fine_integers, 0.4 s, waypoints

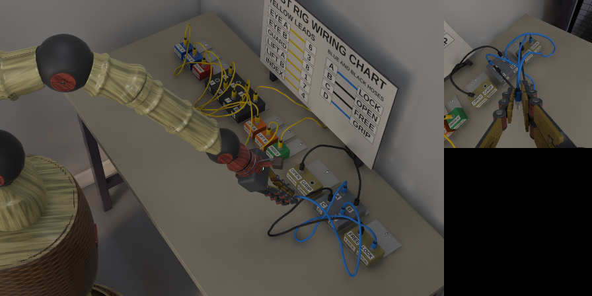R 709 -49 185, 61 -5 -79, -30 -94 -18, 13. Base. Camera 378 -916 1502, 11 62 -78, 99 -17 1
70852,-4942,18542,-28608,5376,-9882,1270,0,0,0

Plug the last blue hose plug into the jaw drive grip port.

74691,429,18230,-25654,785,-15372,5,-16,6,0
